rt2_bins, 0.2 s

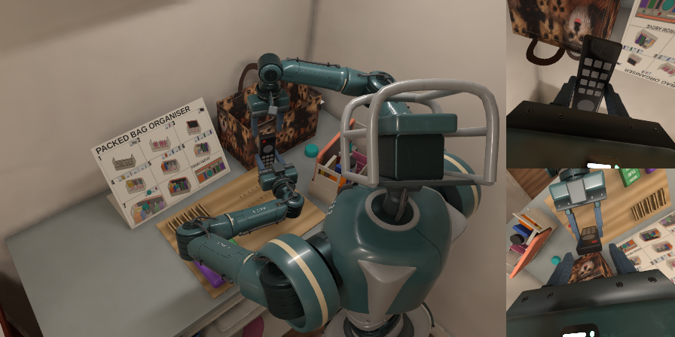R 515 -59 335, 1 0 -100, 27 96 0, 66. L 511 -61 226, 96 -27 -1, 27 96 0, 51. Base. Camera -213 490 1102, 58 -40 -72, -56 -83 1

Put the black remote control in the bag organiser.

0 128 126 112 128 130 128 102 128 128 128 128 128 128 159 128 128 128
